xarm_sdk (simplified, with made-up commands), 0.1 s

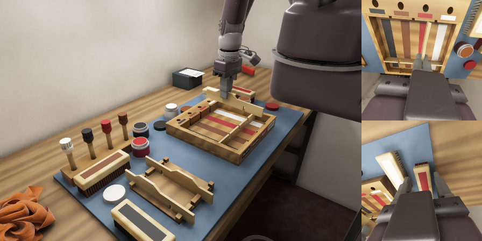R 485 -343 895, 1 0 -100, -7 -100 0, 62. L 364 -98 939, 0 1 -100, -10 -99 -1, 5. Base. Camera -7 579 1276, 56 -66 -50, -77 -64 -2
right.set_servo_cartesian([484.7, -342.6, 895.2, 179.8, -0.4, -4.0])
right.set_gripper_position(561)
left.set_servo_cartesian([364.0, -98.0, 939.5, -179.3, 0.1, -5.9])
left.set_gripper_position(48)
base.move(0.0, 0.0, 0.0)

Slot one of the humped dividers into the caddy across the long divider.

right.set_servo_cartesian([484.7, -342.5, 895.1, 179.8, -0.4, -4.0])
left.set_servo_cartesian([365.6, -125.8, 918.3, -179.9, -0.1, -2.1])
left.set_gripper_position(0)
base.move(-0.1, 0.1, 0.0)
